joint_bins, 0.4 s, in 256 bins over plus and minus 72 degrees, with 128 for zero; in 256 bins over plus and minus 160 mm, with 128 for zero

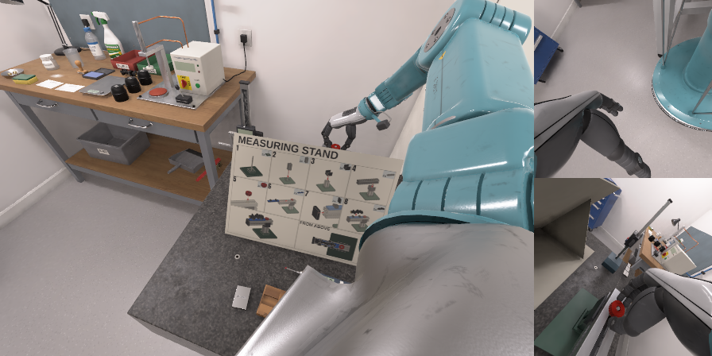R joints -40 112 -30 62 32 47 71, 337 -671 1007, 0 -1 -100, 96 29 -1, 31, tips 15 24 124, 21 70 125, 4 69 125. L joints -26 29 -32 63 -1 -16 43, 9 325 582, -47 0 -88, -88 0 47, 96, tips 15 12 123, 21 -106 124, 4 -106 125. Torso joints 418. Base. Head -48 45. Camera 90 -61 1477, 47 -53 -71, -74 -67 0

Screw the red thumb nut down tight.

156 133 109 160 153 81 137 30 129 136 126 128 123 127 128 126 127 128 128 128 128 128 128 128 255 128 128 128 128 128 128 128 128 128 128 128 128 128 128 128
